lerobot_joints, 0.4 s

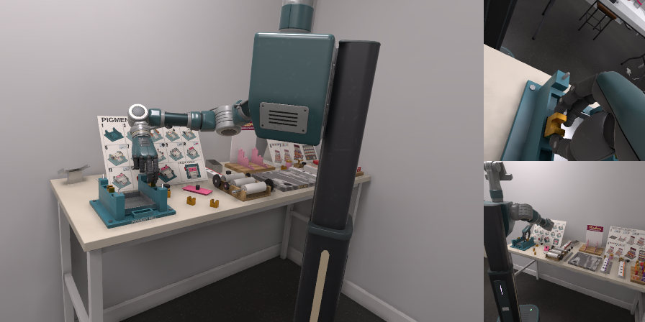R joints 56 28 -62 74 97 -99 -95, 488 -72 897, -6 -1 -100, -74 67 4, 19, tips 14 30 124, 24 67 125, 6 60 125, -10 43 56, -22 42 51. Torso joints 759. Base. Camera -88 722 1213, 30 -92 -24, -94 -33 9
{"j1.pos": 55.8, "j2.pos": 28.3, "j3.pos": -61.6, "j4.pos": 74.0, "j5.pos": 97.0, "j6.pos": -98.8, "j7.pos": -95.4, "grip.pos": 20, "thumb_x.pos": 14.1, "thumb_y.pos": 29.8, "thumb_z.pos": 123.9, "index_x.pos": 24.2, "index_y.pos": 66.9, "index_z.pos": 125.4, "middle_x.pos": 6.3, "middle_y.pos": 60.4, "middle_z.pos": 124.8, "ring_x.pos": -10.4, "ring_y.pos": 42.8, "ring_z.pos": 55.9, "little_x.pos": -22.2, "little_y.pos": 42.1, "little_z.pos": 50.8, "t1.pos": 759.0, "forward.pos": 0.0, "left.pos": 0.0, "turn_left.pos": 0.0}

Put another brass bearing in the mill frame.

{"j1.pos": 55.1, "j2.pos": 27.9, "j3.pos": -61.9, "j4.pos": 73.2, "j5.pos": 96.4, "j6.pos": -98.2, "j7.pos": -96.5, "grip.pos": 4, "thumb_x.pos": 16.0, "thumb_y.pos": 38.4, "thumb_z.pos": 121.5, "index_x.pos": 22.6, "index_y.pos": 57.8, "index_z.pos": 123.1, "middle_x.pos": 6.3, "middle_y.pos": 60.2, "middle_z.pos": 124.8, "ring_x.pos": -10.7, "ring_y.pos": 42.3, "ring_z.pos": 55.7, "little_x.pos": -21.8, "little_y.pos": 42.1, "little_z.pos": 50.7, "t1.pos": 759.1, "forward.pos": 0.0, "left.pos": -0.1, "turn_left.pos": 0.0}
